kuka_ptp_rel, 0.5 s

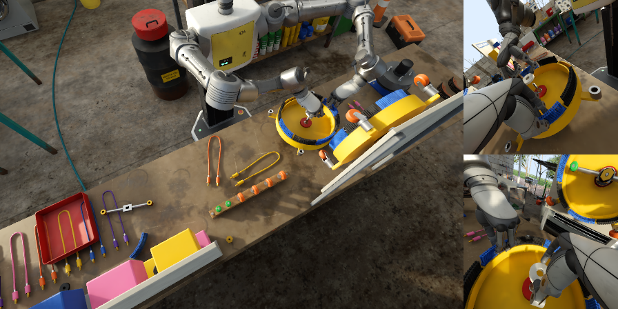R joints 104 25 -99 114 47 -56 123, 542 202 146, -7 30 -95, 97 26 1, 23, tips 15 23 122, 17 76 124, 7 48 71, -11 45 63. L joints 65 86 -64 109 130 -62 -62, 541 336 119, -1 -4 -100, -1 100 -4, 9, tips 16 -35 134, 26 -60 136, 6 -60 135, -11 -47 60. Torso joints 683. Base. Camera 939 -448 1024, -39 21 -90, 48 88 0

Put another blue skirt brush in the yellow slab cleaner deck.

R: PTP_REL {A1 -1.18, A2 -0.49, A3 -0.39, A4 -0.29, A5 -1.42, A6 -0.23, A7 0.38}
R: GRIP(8.0)
L: PTP_REL {A1 0.97, A2 0.50, A3 0.83, A4 0.10, A5 0.65, A6 -1.24, A7 0.90}
L: GRIP(34.0)
L: SET_thumb({thumb_x -2.6, thumb_y 12.8, thumb_z 0.4})
L: SET_index({index_x 0.0, index_y -15.5, index_z 0.2})
L: SET_middle({middle_x 0.1, middle_y -15.6, middle_z 0.0})
L: SET_ring({ring_x 0.4, ring_y 1.2, ring_z 5.9})
